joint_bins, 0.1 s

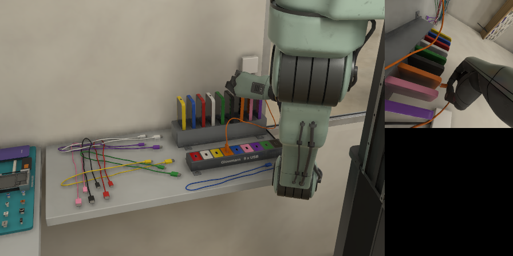R joints 106 25 80 83 -64 -149, 100 -724 1040, 20 -97 -14, 97 17 20, 0, tips 21 51 129, 25 64 132, 8 54 75, -14 52 67. Torso joints 645. Camera 285 672 1612, -2 -88 -47, -100 3 -1

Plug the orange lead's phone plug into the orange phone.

128 128 128 128 128 128 0 128 128 128 128 128 128 128 128 128 128 128 128 128
